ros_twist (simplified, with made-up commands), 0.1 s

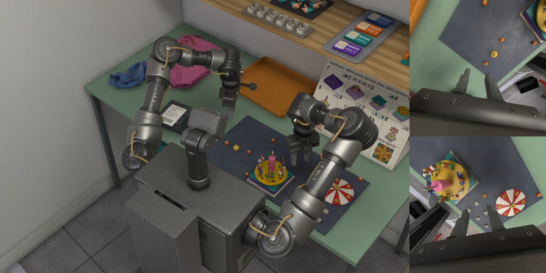R 504 -89 164, 0 0 -100, 84 -55 0, 40. L 571 264 158, 0 0 -100, -92 -39 0, 34. Base. Camera -653 -635 1566, 53 46 -71, 61 -79 -5

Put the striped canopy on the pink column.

right_twist: {linear: {x: 0.105, y: -0.207, z: -0.141}, angular: {x: 0.00, y: 0.00, z: 0.00}}
right_gripper: {position: 0.040}
left_twist: {linear: {x: 0.000, y: 0.000, z: 0.000}, angular: {x: 0.00, y: 0.00, z: 0.00}}
left_gripper: {position: 0.034}
cmd_vel: {linear: {x: 0.000, y: 0.000}, angular: {z: 0.00}}
